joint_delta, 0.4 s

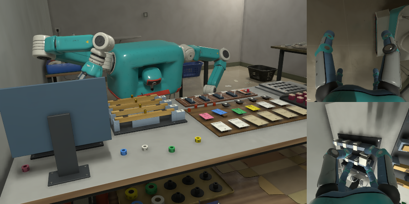R joints 106 94 -82 119 97 -115 10, 369 -456 958, -8 -46 -89, 82 48 -32, 42, tips 0 -27 123, 29 0 124, 0 28 124, -27 0 123. L joints -6 84 -51 134 -147 55 8, 147 398 545, 0 0 -100, 55 -83 0, 126, tips 0 73 123, 73 0 123, 0 -73 123, -73 0 123. Torso joints 284. Base. Camera 1358 -677 1241, -83 45 -33, 49 87 -4

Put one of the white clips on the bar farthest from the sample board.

R632414433627657523736497t500500501i497500499m500497499r500500500 L500500500499500499500500
